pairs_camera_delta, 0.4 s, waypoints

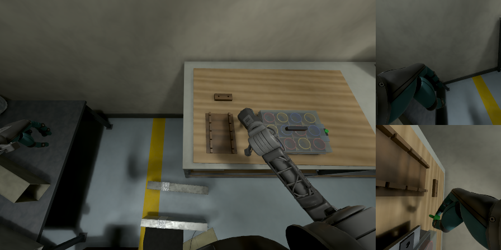R 295 -35 666, 60 -13 79, -61 -72 33, 4, tips 15 34 124, 16 60 125, 6 44 63, -10 42 56. L -525 50 520, 0 41 91, 33 86 -38, 27, tips 15 -26 124, 23 -68 125, 6 -68 125, -10 -40 66. Base. Camera 697, 0 -40 -91

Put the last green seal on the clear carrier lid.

R: position x=+20 y=+23 z=-21 rotation rx=+7.2 ry=+16.3 rz=+5.9 grip=-4 thumb thumb_x=+2 thumb_y=+15 thumb_z=-5 index index_x=+3 index_y=-14 index_z=-5 middle middle_x=+0 middle_y=+0 middle_z=+0 ring ring_x=+0 ring_y=-1 ring_z=+0 | L: position x=+0 y=+1 z=+0 rotation rx=+0.0 ry=-0.5 rz=+0.2 grip=+1 thumb thumb_x=+0 thumb_y=+0 thumb_z=+0 index index_x=+0 index_y=+0 index_z=+0 middle middle_x=+0 middle_y=+0 middle_z=+0 ring ring_x=+0 ring_y=+0 ring_z=+0 | base forward=+0 left=+0 turn_left=+0.0
